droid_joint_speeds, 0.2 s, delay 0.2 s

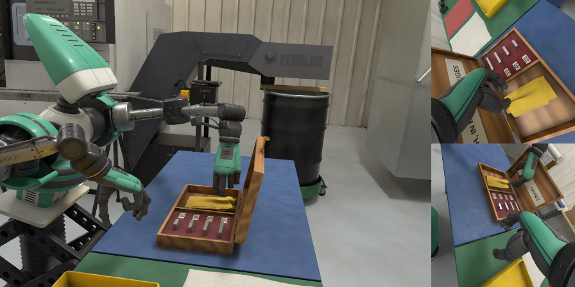R joints 93 107 -61 133 116 -66 -19, 381 -297 961, 0 -1 -100, 70 72 -1, 56, tips 15 11 124, 24 83 125, 6 82 125, -10 41 66, -21 39 60. L joints 114 10 -87 62 106 -85 -36, 573 -30 945, -1 34 -94, -1 94 34, 22, tips 15 -28 124, 23 -66 125, 6 -66 126, -10 -40 66, -22 -39 60. Torso joints 154. Base. Camera 670 -978 1344, -12 96 -27, 99 14 5

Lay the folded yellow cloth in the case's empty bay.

[0.00, -0.01, 0.01, 0.00, -0.01, 0.00, 0.01, 0.41, 0.000, 0.000, 0.000, 0.000, 0.000, 0.000, 0.000, 0.000, 0.000, 0.000, 0.000, 0.000, 0.000, 0.000, 0.000, -0.17, 0.09, -0.04, 0.13, -0.10, 0.14, -0.01, 0.77, 0.000, 0.000, 0.000, 0.000, 0.000, 0.000, 0.000, 0.000, 0.000, 0.000, 0.000, 0.000, 0.000, 0.000, 0.000, 0.000, 0.000, 0.000, 0.00]
